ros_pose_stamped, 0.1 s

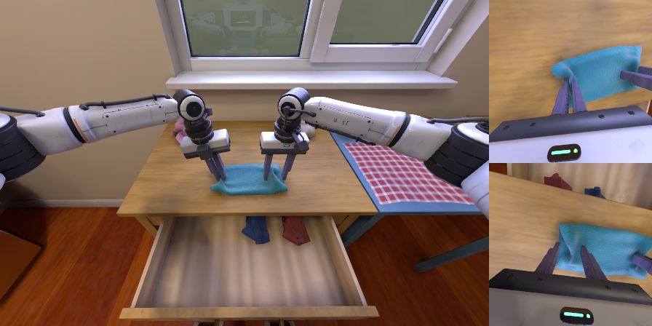R 532 -105 843, 0 5 -100, -5 100 5, 51. L 525 80 847, 0 -19 -98, 5 -98 19, 9. Base. Head 0 45. Camera 151 0 1284, 71 0 -71, 0 -100 0
right_pose: {position: {x: 0.5317, y: -0.1049, z: 0.8426}, orientation: {x: -0.026, y: 0.999, z: 0.024, w: 0.001}}
right_gripper: {position: 0.0515}
left_pose: {position: {x: 0.5254, y: 0.0801, z: 0.8473}, orientation: {x: 0.995, y: 0.025, z: -0.001, w: 0.097}}
left_gripper: {position: 0.0086}
base: {forward: 0.0000, left: 0.0000, turn_left: 0.000}
head: {pan: -0.001, tilt: 0.785}

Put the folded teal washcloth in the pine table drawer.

right_pose: {position: {x: 0.5315, y: -0.1045, z: 0.8408}, orientation: {x: -0.026, y: 0.999, z: 0.026, w: 0.001}}
left_pose: {position: {x: 0.5254, y: 0.0801, z: 0.8473}, orientation: {x: 0.995, y: 0.025, z: -0.002, w: 0.101}}
left_gripper: {position: 0.0054}
base: {forward: -0.0001, left: 0.0000, turn_left: 0.000}
